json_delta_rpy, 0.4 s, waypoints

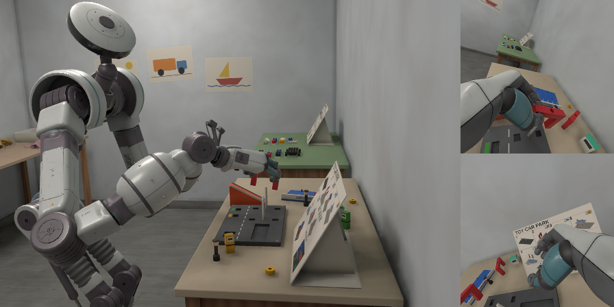R 706 -188 251, 21 78 -58, 97 -26 1, 50, tips 22 23 153, 30 93 154, 6 93 154. L 642 166 186, 82 -2 -58, -2 -100 0, 15, tips 21 -39 153, 31 -73 155, 5 -75 154. Base. Camera 849 -1588 601, -17 97 -20, 99 16 -4

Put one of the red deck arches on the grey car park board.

{"right": {"position": {"x": 0.0, "y": 0.3, "z": 0.3}, "thumb": {"thumb_x": 0.0, "thumb_y": 0.3, "thumb_z": 0.0}, "index": {"index_x": 0.0, "index_y": -0.4, "index_z": 0.5}, "middle": {"middle_x": 0.0, "middle_y": -0.1, "middle_z": 0.0}}, "left": {"position": {"x": -4.6, "y": 0.0, "z": -58.3}, "rotation": {"roll": 0.4, "pitch": 0.6, "yaw": 2.0}, "grip": 0.00, "thumb": {"thumb_x": 3.7, "thumb_y": -22.1, "thumb_z": -7.0}, "index": {"index_x": -0.9, "index_y": 14.5, "index_z": -4.8}, "middle": {"middle_x": 0.4, "middle_y": 6.7, "middle_z": -2.7}}, "base": {"forward": 0.1, "left": 0.1, "turn_left": 0.0}}
